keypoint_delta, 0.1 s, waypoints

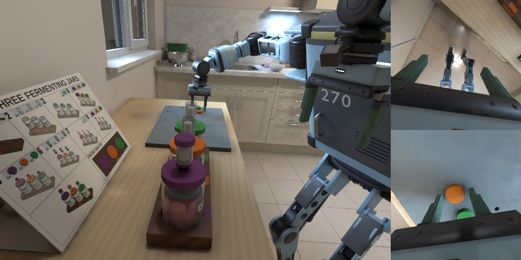R 33 355 1058, 0 100 0, -100 0 3, 52. L 267 152 376, 0 100 0, -37 0 93, 110. Base. Camera 396, 2 41 91, 100 -5 0

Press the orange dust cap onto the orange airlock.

R500509501501500498501501498 L499499499502501501503500501 B499500500
